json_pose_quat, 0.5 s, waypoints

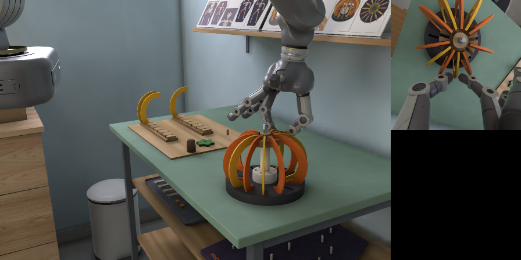R 664 66 119, -11 7 -99, -62 78 12, 11, tips 0 -18 176, 30 125 157, 0 16 178, -30 120 161. Base. Camera 232 -800 414, 23 93 -29, 97 -25 -3
{"arm": {"position": [0.664, 0.066, 0.119], "rotation": [0.040, 0.329, -0.942, -0.049], "gripper": 0.011, "thumb": [0.000, -0.018, 0.176], "index": [0.030, 0.125, 0.157], "middle": [0.000, 0.016, 0.178], "ring": [-0.030, 0.120, 0.161]}, "base": [0.000, 0.000, 0.000]}

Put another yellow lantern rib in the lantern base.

{"arm": {"position": [0.643, 0.105, 0.151], "rotation": [0.043, 0.260, -0.963, -0.047], "ring": [-0.030, 0.124, 0.157]}}
